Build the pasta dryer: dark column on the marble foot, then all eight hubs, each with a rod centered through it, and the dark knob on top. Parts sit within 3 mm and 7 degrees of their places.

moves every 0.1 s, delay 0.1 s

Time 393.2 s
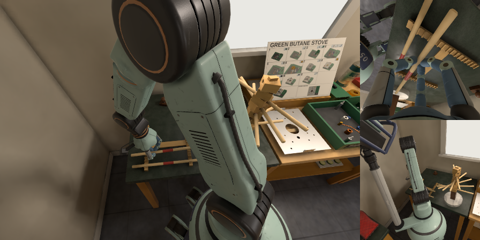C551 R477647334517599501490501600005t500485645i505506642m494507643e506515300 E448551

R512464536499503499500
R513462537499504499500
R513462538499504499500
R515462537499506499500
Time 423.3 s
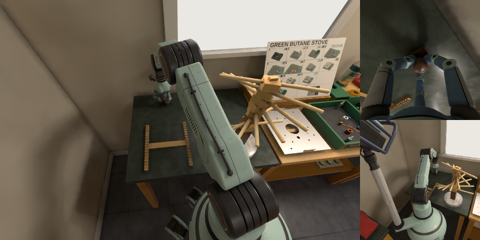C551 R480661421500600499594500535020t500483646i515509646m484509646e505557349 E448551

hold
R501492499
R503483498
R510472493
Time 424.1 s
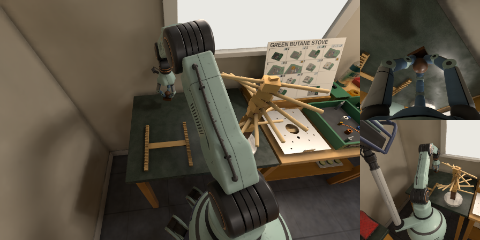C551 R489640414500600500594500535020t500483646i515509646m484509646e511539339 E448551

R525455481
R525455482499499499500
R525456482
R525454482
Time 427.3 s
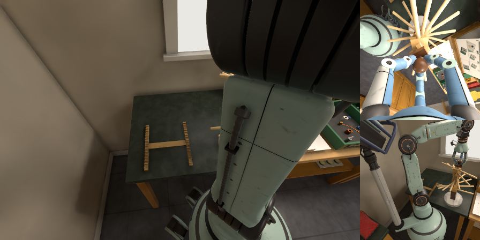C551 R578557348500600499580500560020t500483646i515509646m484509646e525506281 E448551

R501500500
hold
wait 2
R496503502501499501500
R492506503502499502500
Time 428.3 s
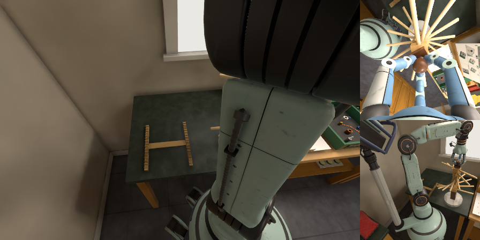C551 R575561349496600501579502561020t500483646i515509646m484509646e525506280 E448551

R500505500
hold
hold
hold
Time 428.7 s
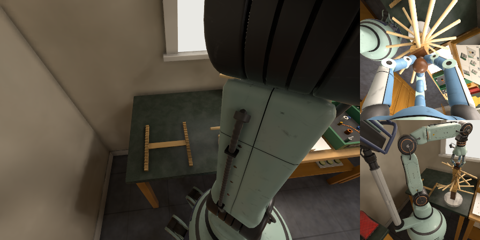C551 R575563350496600502579502561020t500483646i515509646m484509646e524506280 E448551

R500503500
R500506500
hold
R500502500t500510496i485493492m514491492
hold
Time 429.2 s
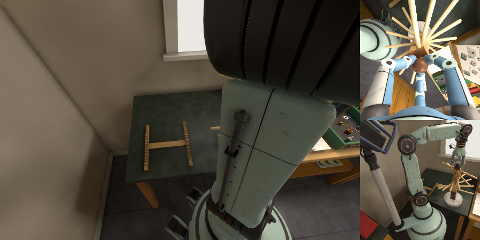C551 R575564350496600502579502561019t500483646i515509646m484509645e524506280 E448551

hold
Rt500505498i492496496m507495497
Rt500500499i500499500m501500500
Rt500498500i502501500m498501500
Rt500496500i504502500m496502500
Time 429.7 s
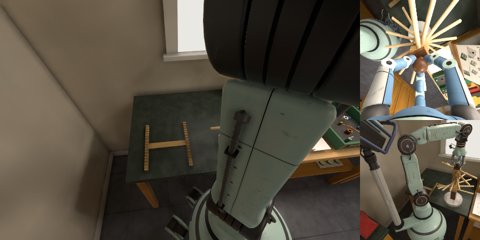C551 R575564350496600502579502561020t500482646i515509646m484509645e524506280 E448551

Rt500493500i507505500m493504500
Rt500491501i508505501m492505502
Rt500491501i508505501m491506502
Rt500493501i507504501m492505502
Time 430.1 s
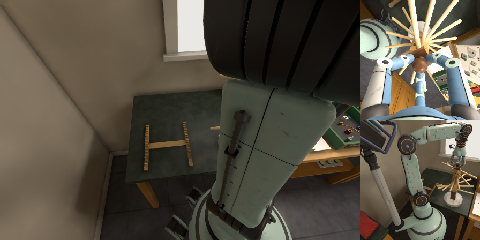C551 R574564350496600502579502561031t500476645i521512646m480511644e524506280 E448551

Rt500497501i501501501m492505503
Rt500501501i499499500m493504503
Rt500503500
Ri498499500
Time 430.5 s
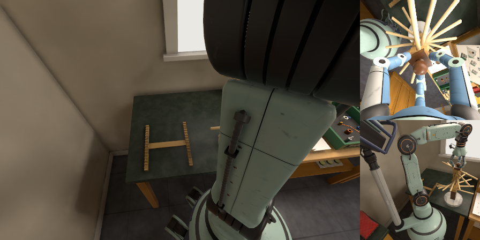C551 R575564350496600502579502561043t500470647i525515647m475514646e524506280 E448551

hold
hold
R500496500t500497500i502501500m493504502
R500487500m492505503
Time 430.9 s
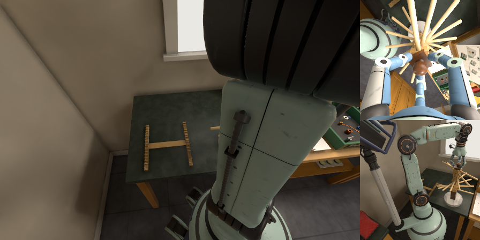C551 R574563350496600501579502561043t500472647i524514647m471516647e524506280 E448551

R501476500t500498500m499501501
R502470499m504498499
R507474495m506496498
R514482489
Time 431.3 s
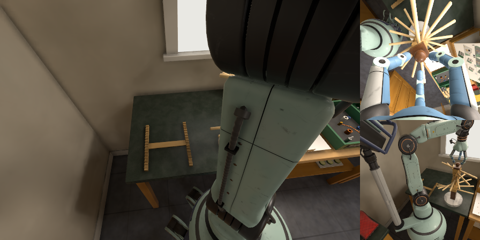C551 R575553349496600502579502561047t500470647i526515647m471517648e525506281 E448551

R524489480
R533492473
R538493469
R539494468
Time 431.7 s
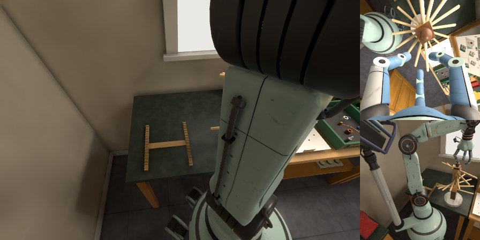C551 R589548338495600502579502561044t500470647i526515647m473515647e527506283 E448551

R536495471
R531495475
R522496482
R513499489
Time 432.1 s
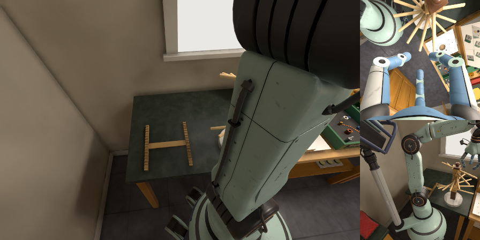C551 R601546328495600503579502561044t500470647i526515647m473515647e531506285 E448551

R506499495
R502500498
hold
R500500500
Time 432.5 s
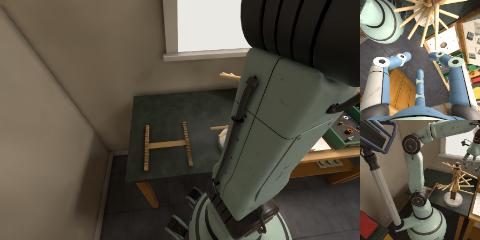C551 R604546326495600502579502561044t500470647i526515647m473515647e533506285 E448551

hold
hold
hold
hold
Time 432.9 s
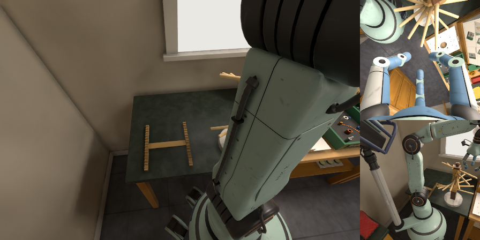C551 R604546326496600502579502561044t500470647i526515647m473515647e533506285 E448551

hold
hold
hold
hold
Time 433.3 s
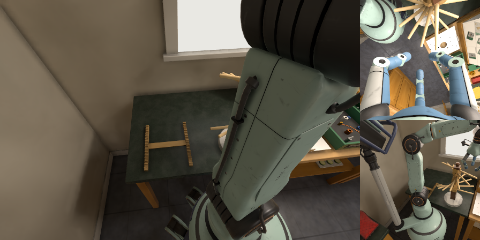C551 R604546326496600502579502561044t500470647i526515647m473515647e533506285 E448551

done
